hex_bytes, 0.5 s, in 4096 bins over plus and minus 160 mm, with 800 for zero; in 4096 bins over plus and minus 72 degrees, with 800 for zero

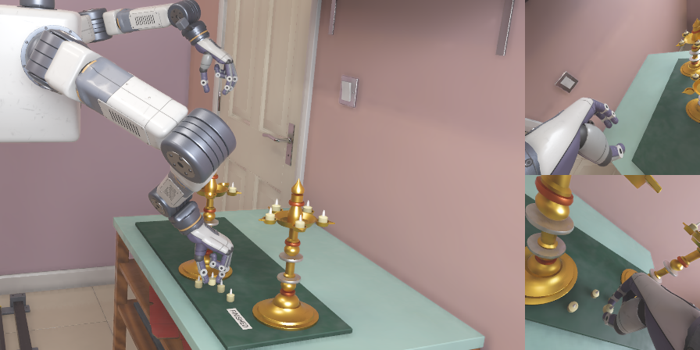R -65 578 1340, 0 100 0, 97 0 24, 4, tips 15 33 125, 15 60 126, 7 44 66, -10 41 59, -21 41 53. L -112 207 1782, 0 100 0, -99 0 10, 36, tips 15 -21 125, 24 -72 126, 6 -73 126, -10 -40 66, -22 -39 60. Base. Camera 1440, 2 24 97, 100 -8 0

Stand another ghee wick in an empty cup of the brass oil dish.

98FA67351800800800FFF80080080080080080080180E7EF8028137F28008008008008008008008008009E6800800800800800800800800800800800800800800800800800800
